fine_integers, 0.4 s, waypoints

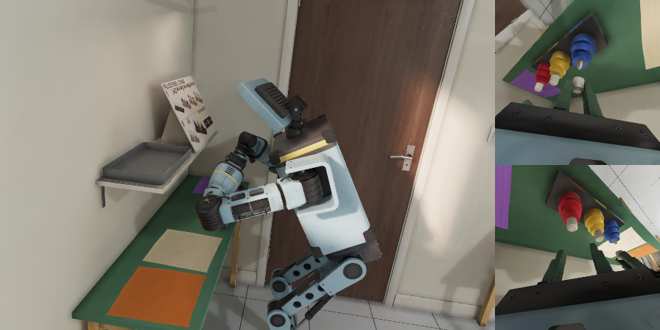R 420 -229 174, 36 40 -84, -74 67 0, 46. L 416 -62 154, 33 -41 -85, 76 64 -1, 21. Base. Camera 162 1384 804, 10 -94 -33, -99 -13 9
41959,-22909,17419,-10552,23774,3100,4644,41650,-6183,15392,11029,23811,-3243,2084,0,0,0

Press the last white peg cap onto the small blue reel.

41964,-22901,17369,-10515,23831,3077,4644,41535,-6270,13884,11016,23810,-3263,0,28,-19,0
